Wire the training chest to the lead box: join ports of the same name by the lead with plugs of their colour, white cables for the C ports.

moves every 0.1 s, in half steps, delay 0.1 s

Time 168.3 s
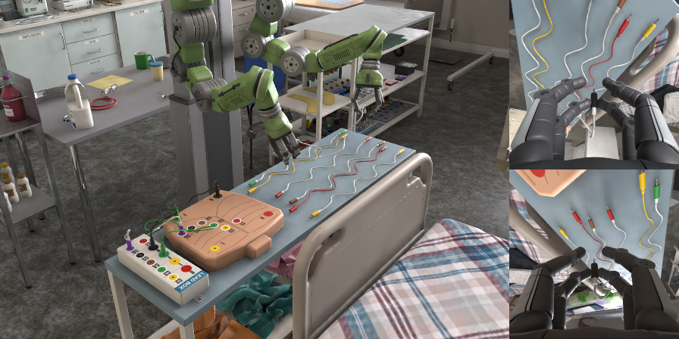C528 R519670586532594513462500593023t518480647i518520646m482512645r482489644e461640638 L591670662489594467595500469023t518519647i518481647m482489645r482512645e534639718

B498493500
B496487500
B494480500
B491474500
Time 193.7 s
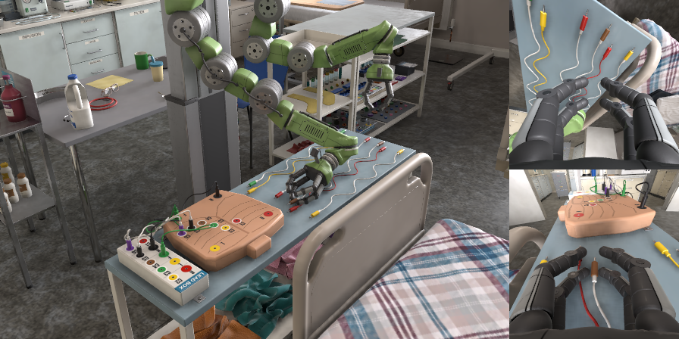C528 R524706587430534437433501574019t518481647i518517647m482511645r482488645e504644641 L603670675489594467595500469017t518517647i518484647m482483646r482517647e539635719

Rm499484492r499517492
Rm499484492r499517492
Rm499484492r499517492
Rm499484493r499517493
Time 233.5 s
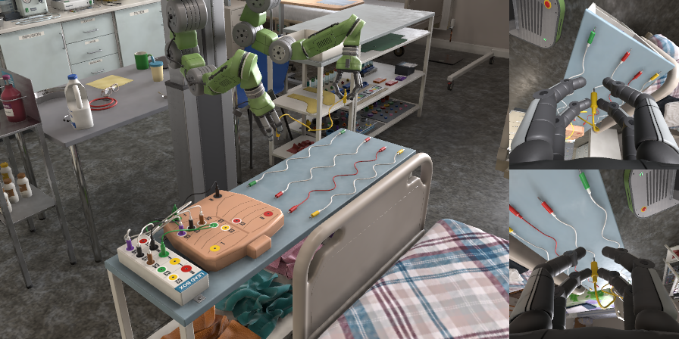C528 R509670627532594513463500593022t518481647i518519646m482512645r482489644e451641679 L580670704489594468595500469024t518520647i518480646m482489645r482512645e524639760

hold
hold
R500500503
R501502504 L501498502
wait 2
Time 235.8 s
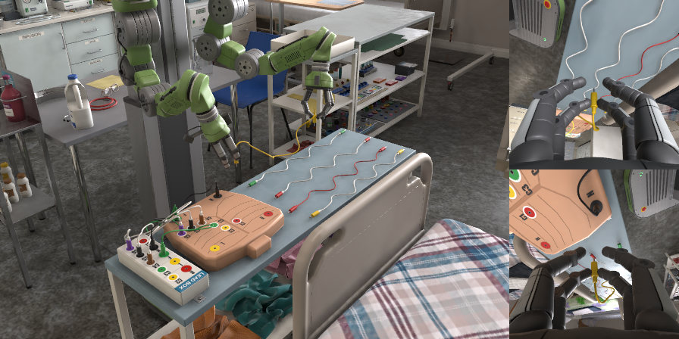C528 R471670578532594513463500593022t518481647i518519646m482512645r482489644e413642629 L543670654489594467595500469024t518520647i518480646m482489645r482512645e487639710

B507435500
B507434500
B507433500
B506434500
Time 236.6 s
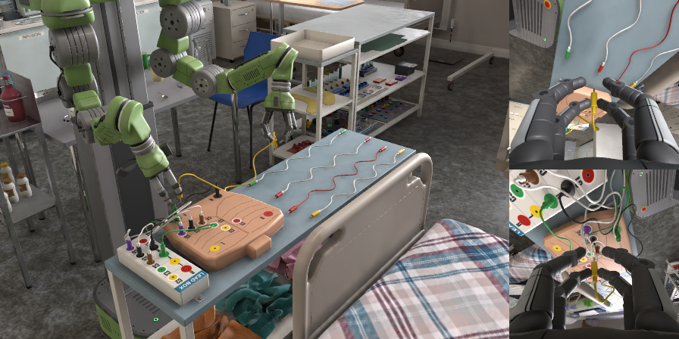C528 R436670531532594513463500593022t518481647i518519646m482512645r482489644e378642583 L508669607489594468595500469024t518520647i518480646m482489645r482512645e452639664

B506443500
B506447500
B505451500
B504455500
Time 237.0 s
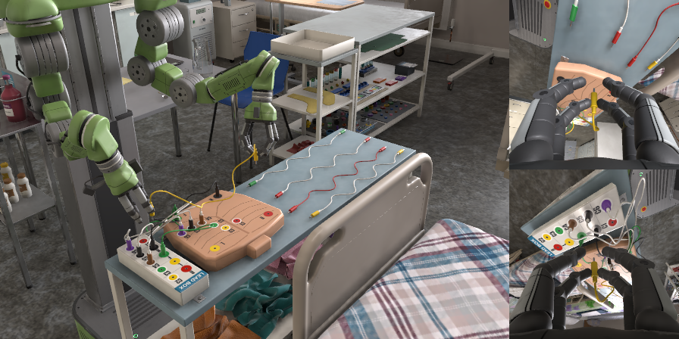C528 R421670512532594513463500593022t518481647i518519646m482512645r482489644e363642564 L493670588489594468595500469024t518520647i518480646m482489645r482512645e438639645

B504459500
B504464500
B503469500
B502475500
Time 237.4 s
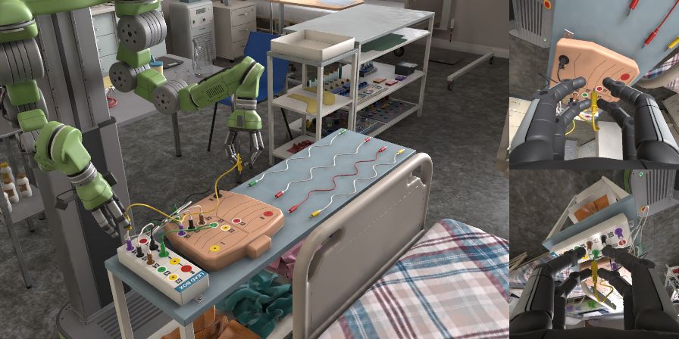C528 R411670499532594513463500593022t518481647i518519646m482512645r482489644e353642551 L483670575489594468595500469024t518520647i518480646m482489645r482512645e428639632

B502481500
B502486500
B501492500
hold
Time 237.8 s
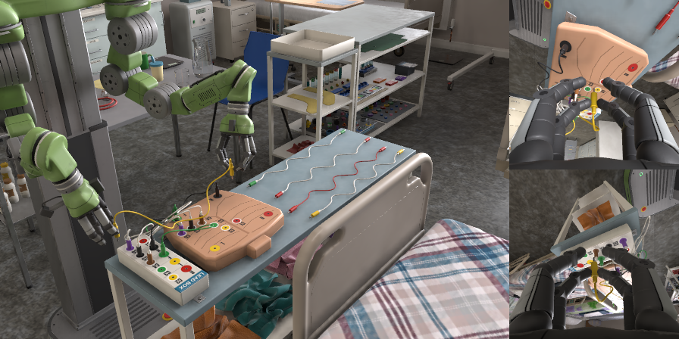C528 R407670494532594513463500593022t518481647i518519646m482512645r482489644e350642546 L479670570489594468595500469024t518520647i518480646m482489645r482512645e424639626

hold
hold
hold
hold
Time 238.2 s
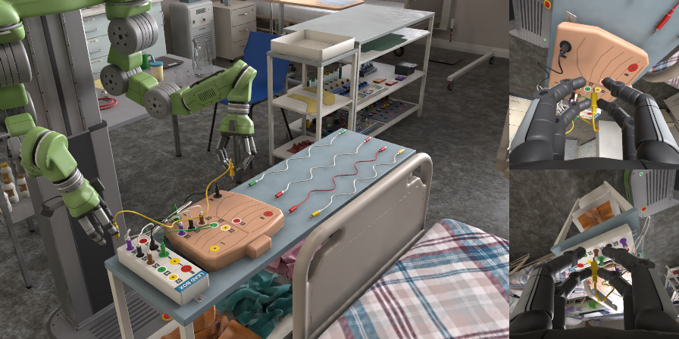C528 R408670495532594513463500593022t518481647i518519646m482512645r482489644e350642546 L480670571489594467595500469024t518520647i518480646m482489645r482512645e424639626

hold
hold
hold
hold
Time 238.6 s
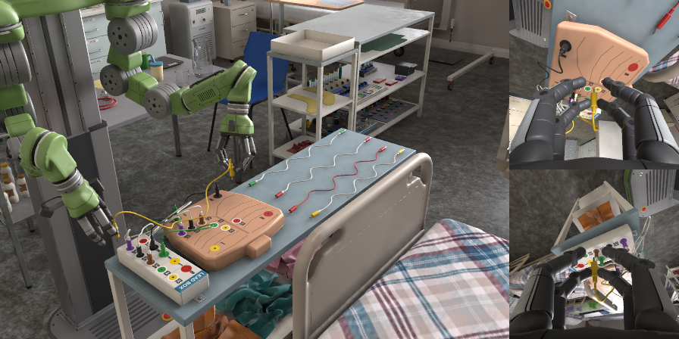C528 R408670494532594513463500593022t518481647i518519646m482512645r482489644e350642546 L480670570489594468595500469024t518520647i518480646m482489645r482512645e424639626

R515498519500502500500 L479500479
R532500536 L458500452
R545500546503504500500 L446500436
R552500551 L438500429
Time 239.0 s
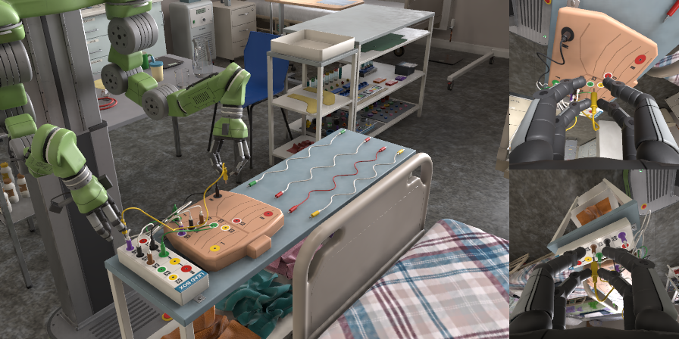C528 R413670499532594513464499593022t518481647i518519646m482512645r482489644e350643547 L474670563489594468595500469024t518520647i518480646m482489645r482512645e422640625

R556500553502504499500 L435502424
R559502548502506499500 L437500425
R564506524503506500500 L447502420
R566512495503504500500 L461506416
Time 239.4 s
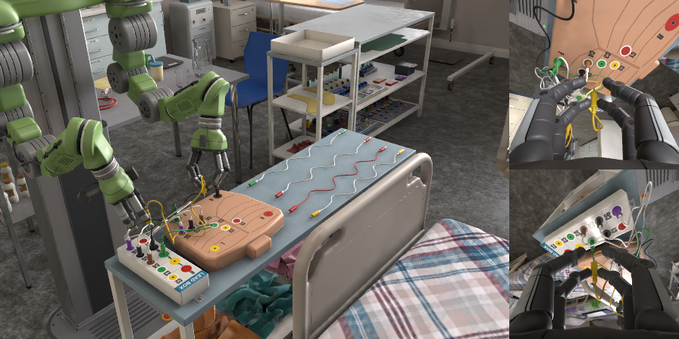C528 R426671509532594513468498595022t518481647i518519646m482512645r482489644e354646549 L460670546489594468595500469024t518520647i518480646m482489645r482512645e420641621

R558528474502504499500 L499508416
R546540465502504499500 L534514419496500501500
R525548473502504499500 L553526432
R509548488 L557540446
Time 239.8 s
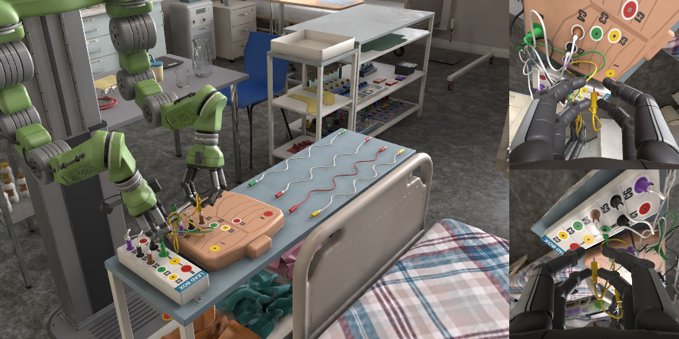C528 R438680503532594514471496596022t518481647i518519646m482512645r482489644e364648542 L463675526488594467595501468024t518520647i518480646m482489645r482512645e427640606

R499540498 L540548470
R497528502 L519552488
R495518504 L506542501
R497512502 L502528503
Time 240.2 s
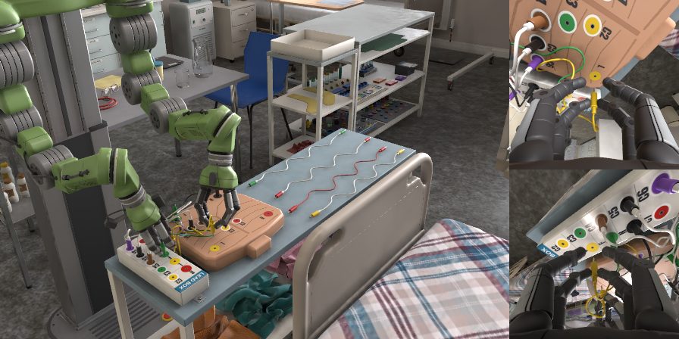C528 R438686503532594514471496596022t518481647i518519646m482512645r482489644e363651543 L469685521488594467595501468024t518520647i518480646m482489645r482512645e431642603

R497508500 L501518502
R499506498 L501512502
R500504500 L500506503
R500502503 L498504504
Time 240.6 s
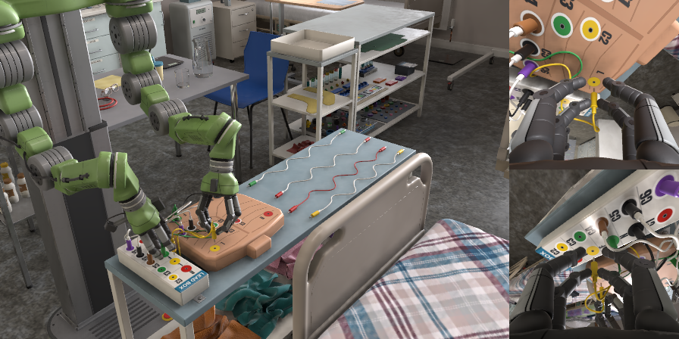C528 R438689503532594513471496596022t518481647i518519646m482512645r482489644e362652543 L469688521489594466595500468024t518520647i518480646m482489645r482512645e430644603

hold
hold
hold
hold
R497508500499500498500 L499506498502498499500
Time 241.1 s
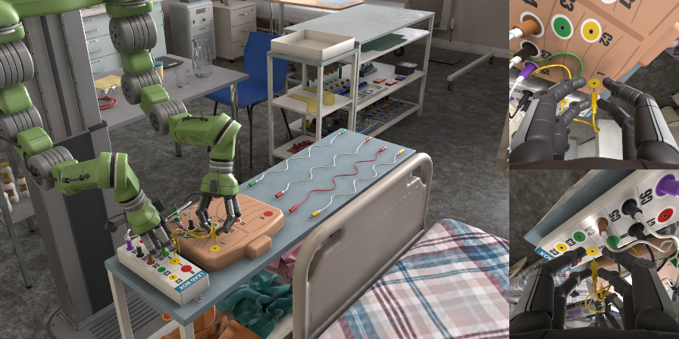C528 R438689503532594513471496596022t518481647i518519646m482512645r482489644e362652543 L469689521489594466595500469024t518520647i518480646m482489645r482512645e430644604

R497516500 L498514497
R497516500 L497516500
R498512501 L497512502
R498510501 L498510504
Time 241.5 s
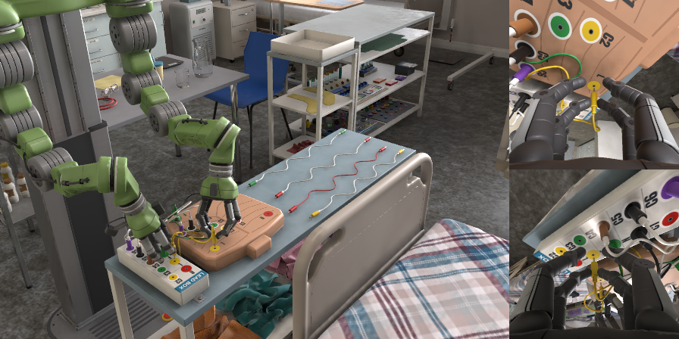C528 R438691503533594513471497596022t518481647i518520646m482512645r482489644e362653544 L469691521490594467595500469024t518520647i518480646m482489645r482512645e430645603

R497510502 L500510503
R498510501497500502500 L498510501502500499500
R498508501496500505500 L498508501506500498500
R498508501497500510500 L498508501510500497500
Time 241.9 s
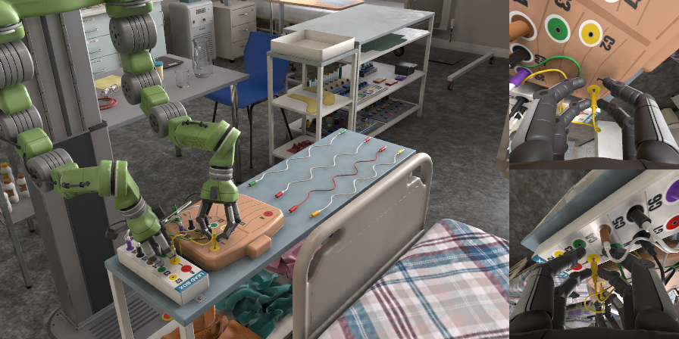C528 R438694503532594512471497596022t518481647i518520646m482512645r482489644e361654544 L469694521490594467595500469024t518520647i518480646m482489645r482511645e430646603

R500508503497500510500 L498508501510500497500
R501508502498500507500 L498510501
R500506500499500506500 L500508503504500499500
hold
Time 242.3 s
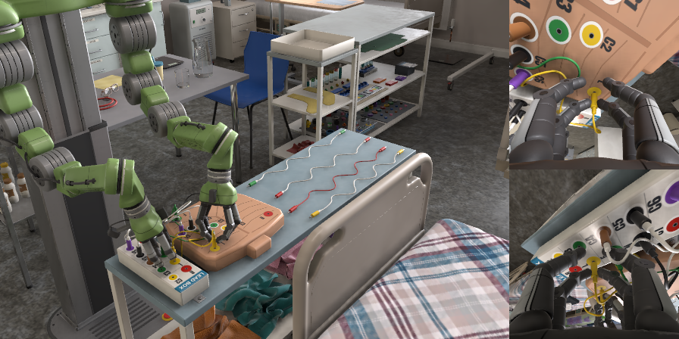C528 R438695503527596511472498596022t518481647i518520646m482511644r482489644e363653544 L469694521492596472595500469024t518520647i518480646m482489644r482512644e430644601

hold
hold
R498500501t500501500i500499500m500503502r500496503 L498502501t500498499m500497502r500504502
R498498501t500506498i500492497m500496499r500503500 L500498500t500494498i500507498m500502500r500498500
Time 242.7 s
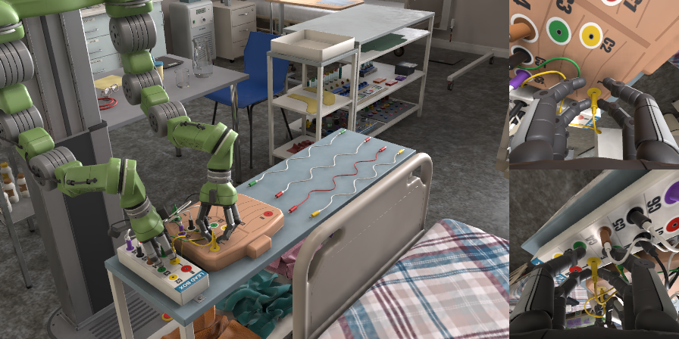C528 R438695503526596511472497596022t518481647i518520646m482511644r482489644e364653543 L469695521492596473595500469024t518520647i518480646m482489644r482512644e430644601

R500498503t500513495i500482493m500487494r500512495 Lt500489496i500514495m500510496r500489496
Rt500517493i500476490m500478490r500521490 L500496500t500485494i500521491m500519491r500480491
R498496501t500496502i500505503m500506502r500495502 Lt500503502i500497502m500494502r500504502
Ri500514507m500508503r500493503 L498494501502500499500m500493502r500506502
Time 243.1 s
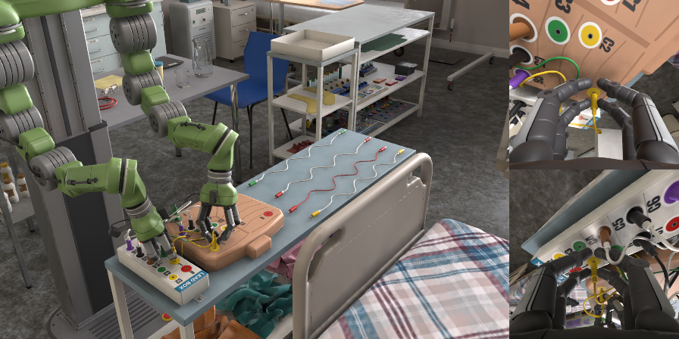C528 R438695503526596511472497596000t518493642i518505641m482511644r482488645e364653544 L469695521492596474595500469000t518508643i518493642m482489645r482512645e430644601

R500490503496500505500i500515506m500508502r500493502 L498488501506500498500m500492502r500507502
R502486503493502510500i500506502m500506502r500496501 L497486500510500497500m500496501r500504501
R502484503491502512500i500500499m500504501r500500499 L496486498512500496500m500499500r500501500
R502486503493500510500i500498499m500500499 L499486498512500496500m500501500r500499500
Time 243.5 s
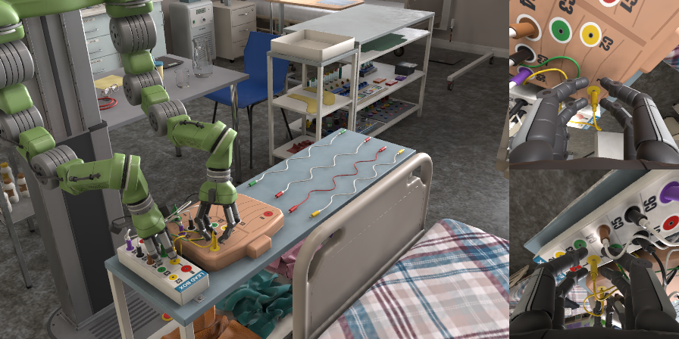C528 R438693503522597508472498596019t518484646i518519648m482518647r482482647e365651544 L469693521493597478595500469016t518516647i518484646m482482647r482518647e431642599

R501490502m500498499 L498490501
R500494503500500503500m500497499r500501500
hold
hold
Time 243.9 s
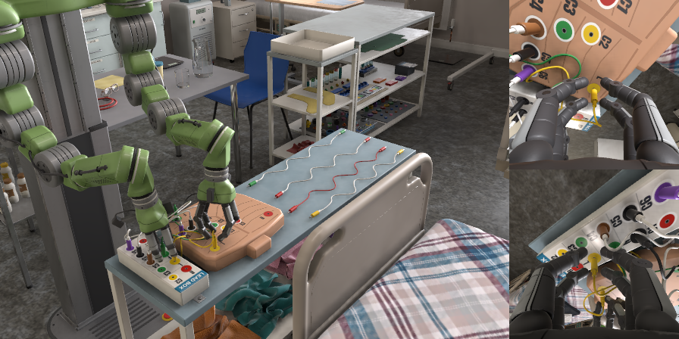C528 R438691503517598505473500596017t518483646i518517647m482517647r482483646e367649543 L469691520495598483595500469017t518516647i518484646m482483647r482517647e431640596

hold
Lt500503500i500497501m500509500r500491500
Li500497500m500518492r500482492
Lm500518492r500482492
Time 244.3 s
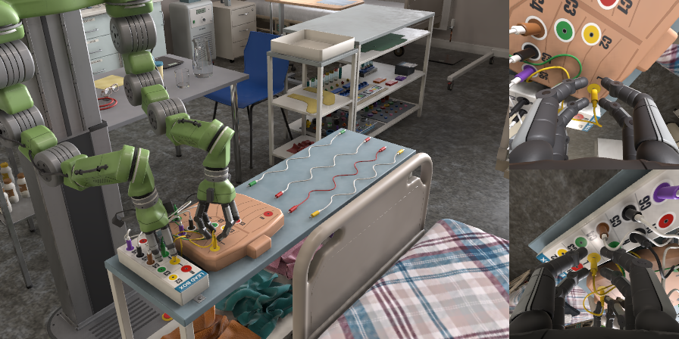C528 R438691503517598505473500596017t518483646i518517647m482517646r482484646e367649543 L469691521495598483595500469020t518518647i518482647m482487647r482513647e431640596

Lm500518491r500482491
L498500501m500517491r500483491
hold
hold
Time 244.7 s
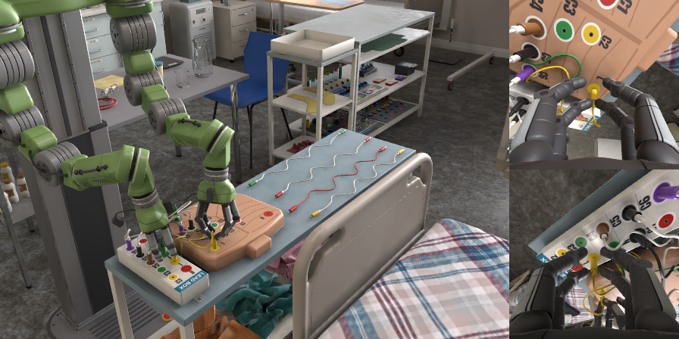C528 R438691503517598505473500596017t518483646i518517647m482517646r482484646e367649543 L469691520495598483595500469023t518519647i518481646m482491644r482508644e431640596

hold
hold
Rt500497500i500502500m500483493r500518492
Rm500482492
Ri500502500m500482491r500518491
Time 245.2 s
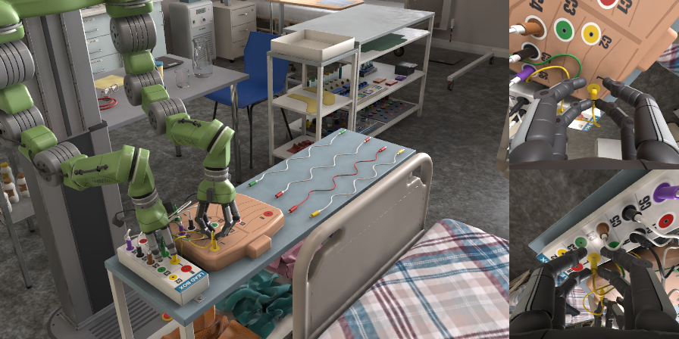C528 R438691503517598505473499596021t518481646i518518647m482510644r482491643e367649543 L469691520495598483595500469023t518519647i518481646m482491644r482508644e431640596

Rm500483491r500517491
hold
hold
hold
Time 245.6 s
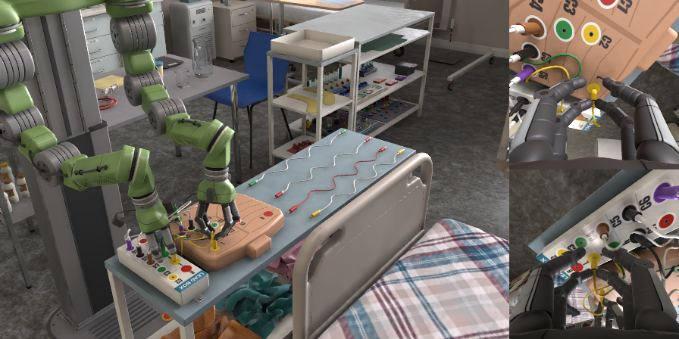C528 R438691503517598505473500596022t518481646i518519647m482509643r482491643e367649543 L469691520495598483595500469023t518519647i518481646m482491644r482508644e431640596

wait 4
R498496501
hold
hold
R500498503499500498500 L498502501
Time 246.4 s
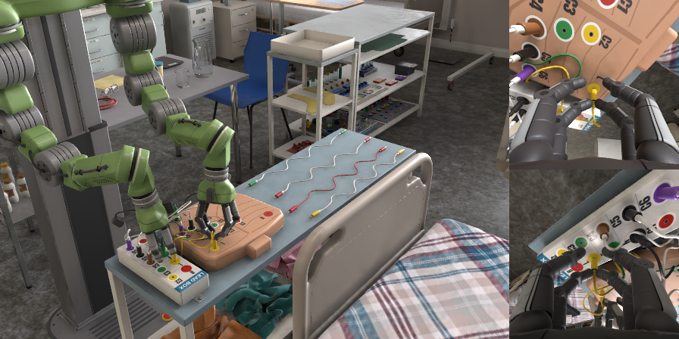C528 R438691503516598505473500596022t518481646i518519647m482509643r482491643e367649543 L469691520495598483595500469023t518519647i518481646m482491644r482508644e431640596

R500500503 L498504501503500500500
R497506502 L497510502
R497512502 L498514504
R497516502 L498520504
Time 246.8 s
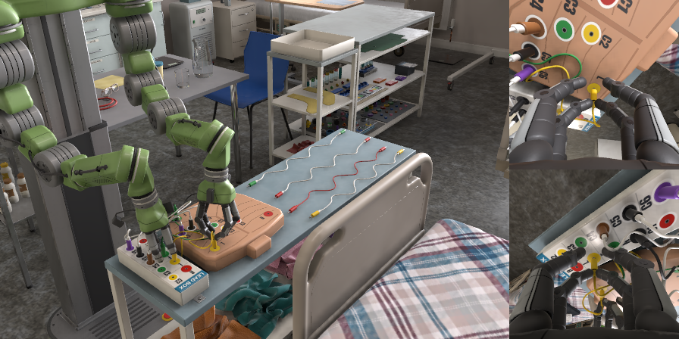C528 R438691503517598505473500596022t518481646i518519647m482509643r482492643e367650544 L469691520495599484595500469023t518519647i518481646m482491644r482508644e431640595

R497520502 L498524504
R497524502r500513494 L498528504
R497528502 L496532505m500514494
R498524501r500514494 L496532505
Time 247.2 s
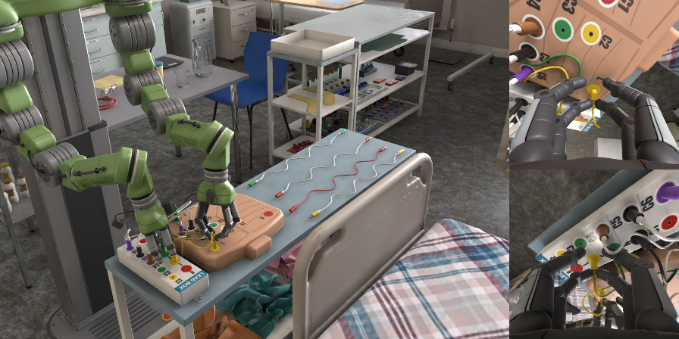C528 R438693503519598504473501596022t518481646i518519647m482509643r482491643e367651544 L469692520495598482595499469023t518519647i518481646m482491644r482508643e431640596

R498522501501500504500m500485493 L497526502
Rm500484492 Lr500489496
hold
L497526502
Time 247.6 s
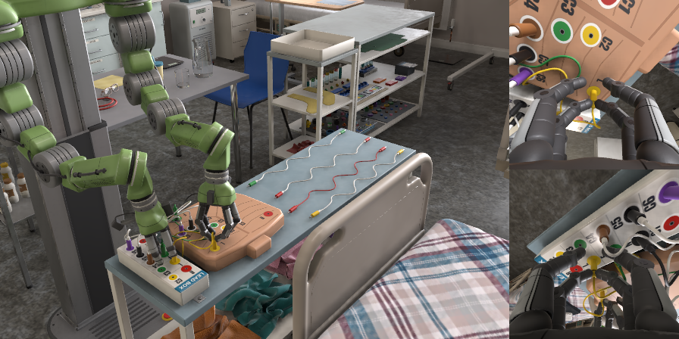C528 R438693503519598504473501596022t518481646i518519647m482508642r482490642e367651544 L469693521495598482595499469023t518519647i518481646m482491643r482509642e431641596

hold
R498520501t500503500i500497500m500508504r500492504 L497524502t500497500i500502500m500493503r500508504
R498506501t500503499i500494498m500503503r500496503 L498510501t500496499i500504499m500497502r500504503
R498494501t500506498i500491497m500499501r500501501 L500498500t500494497i500508497m500502500r500499501
R501490502t500505498i500492497r500505499 L500488497t500499500i500501500m500495502r500504502
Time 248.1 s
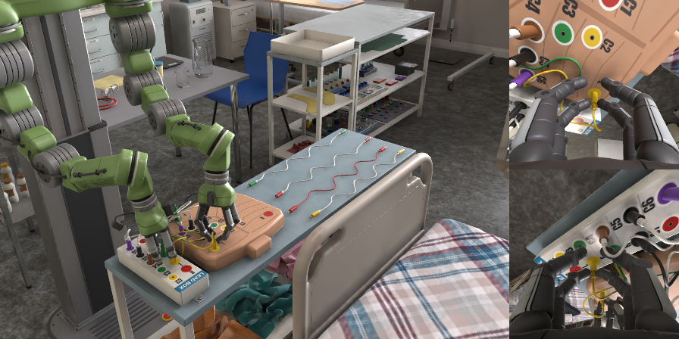C528 R438693503517598505473500596013t518484646i518514645m482511645r482487645e367651544 L469694521494599484595501469014t518515646i518485645m482488645r482513645e431641596

R498492501t500499501i500503501m500506502r500497502 Lt500501501m500495502
R495494504m500507503r500494503 L495490504499500498500i500497502m500495502r500505502
R497492502m500508502r500494502 L496492505m500498501r500502501
R494482499i500502501m500503500r500498500 L502476509m500500499
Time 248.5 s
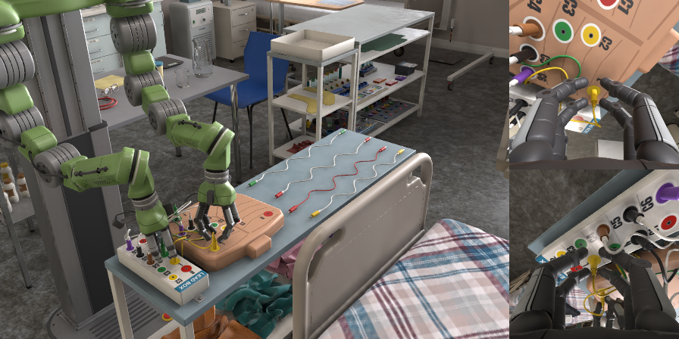C528 R438692503517598504473500596016t518484646i518516646m482517647r482484647e367650544 L469692521495599484595500469017t518516647i518483646m482482647r482517647e431640596

R490470497m500500499 L506458518m500501499
R482458496m500499500 L511444534
R472450493 L516436551498500501500
R460448488500498497500 L523448570497500502500
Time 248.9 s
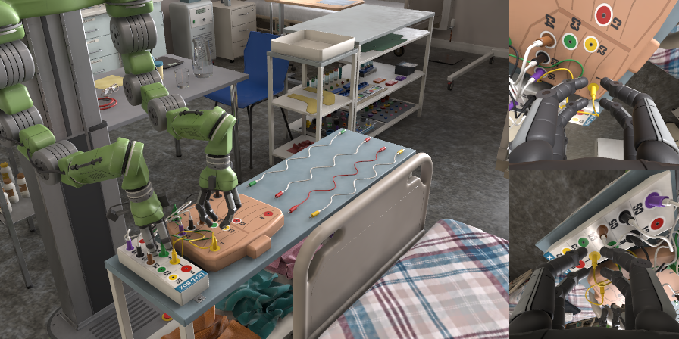C528 R435685502517598504473500596017t518483646i518517647m482517646r482484646e366648544 L471682526495598483595500469017t518516647i518483647m482483646r482517647e431638598

R450454478502496496500 L530468585494502502500
R443466471504496495500 L535480592492502503500
R439478469502496493500 L535486592494500505500e500512550
R438484465502494493500 L535488592495500504500
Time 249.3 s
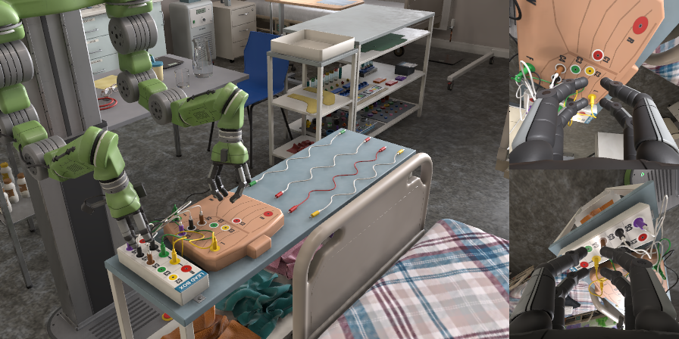C528 R422675496522597506470501595017t518483646i518517646m482517647r482484646e359644543 L479675546493597477595500469017t518516647i518483647m482483646r482517647e431638612

R436486463502494493500 L535488592494500502500
R435486464502496493500 L536488593494500502500
R435486467502496493500 L536488593494500502500
R437486467502494493500 L535486592494500502500
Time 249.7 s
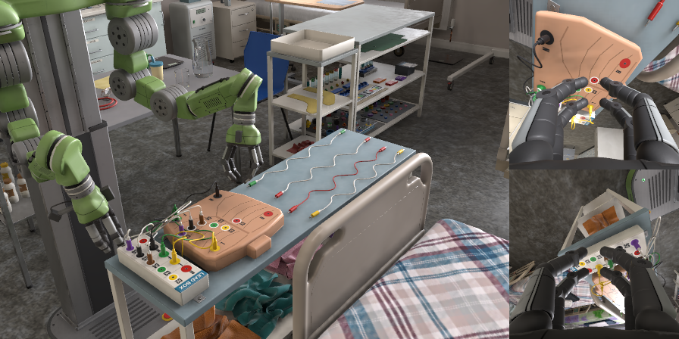C528 R410673488527596509467500594017t518483646i518517646m482517647r482484646e354643542 L486673564491596473595500469017t518516647i518483647m482483646r482517647e430639620

R440486468502494493500 L532486589494500502500
R447488470502496493500 L529490581495500504500
R456490476502498496500 L524492567497500502500
R475494487502498499500 L515494539
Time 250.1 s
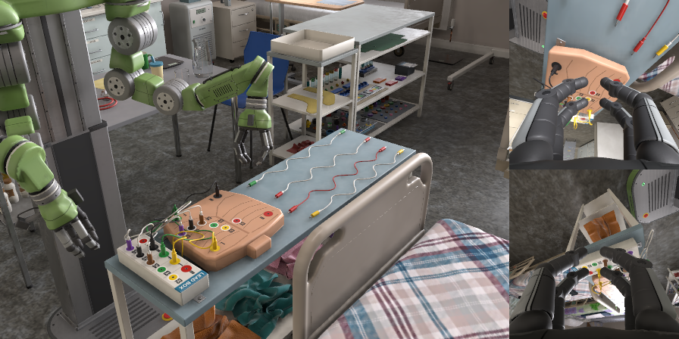C528 R397670481532594512463500593017t518483646i518517646m482517647r482484646e349639539 L494670584489594468595500469017t518516647i518483647m482483646r482517647e431636628

R490498497
L498500501
hold
hold
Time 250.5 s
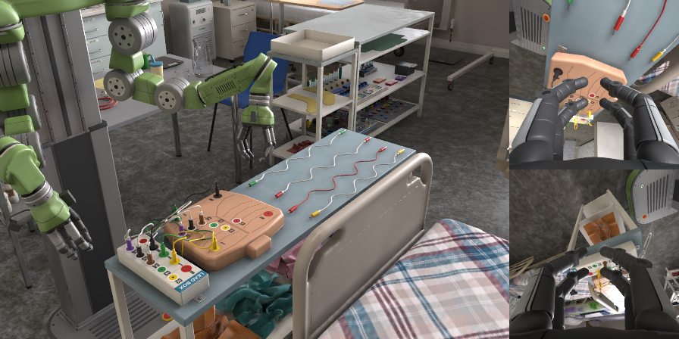C528 R396670481532594513463500593017t518483646i518517646m482517647r482484646e348638539 L494670585489594468595500469017t518516647i518483647m482483646r482517647e432636628

hold
B500501500
B499505500
B498512500
B497518500
